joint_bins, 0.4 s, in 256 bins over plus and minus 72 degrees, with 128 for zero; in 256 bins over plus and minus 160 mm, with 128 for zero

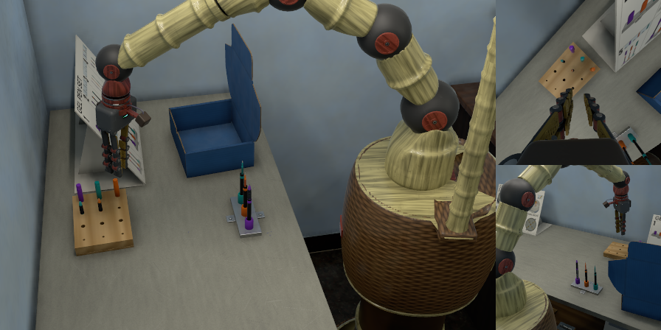R joints -2 34 18 70 0 53 29, 759 29 188, 9 1 -100, -45 -89 -5, 24. Torso joints 251. Base. Camera 367 1310 1193, 5 -79 -61, -100 -6 0

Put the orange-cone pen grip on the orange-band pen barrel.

129 156 119 101 127 144 88 46 128 128 128 128
